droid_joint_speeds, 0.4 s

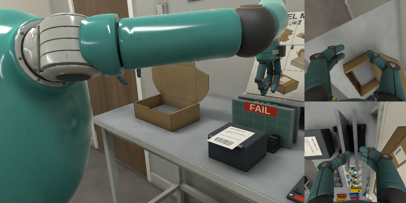R joints 89 61 -57 66 85 -96 24, 606 -335 962, 3 1 -100, 100 -1 3, 20, tips 0 -19 145, 12 18 146, -12 18 146. L joints 82 75 -59 114 -105 81 32, 524 254 951, 34 1 -94, 84 -46 30, 52, tips 0 35 145, 12 -34 147, -12 -34 147. Torso joints 450. Base. Camera -133 -676 1192, 61 73 -31, 75 -66 -9

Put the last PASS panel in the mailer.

[-0.09, -0.03, -0.10, -0.02, 0.00, 0.18, -0.01, 0.85, 0.000, 0.005, 0.000, 0.000, -0.005, 0.000, 0.000, -0.004, 0.000, 0.00, 0.00, 0.00, 0.00, 0.00, 0.00, 0.00, 0.58, 0.000, 0.000, 0.000, 0.000, 0.000, 0.000, 0.000, 0.000, 0.000, 0.000, 0.000, 0.000, 0.000]
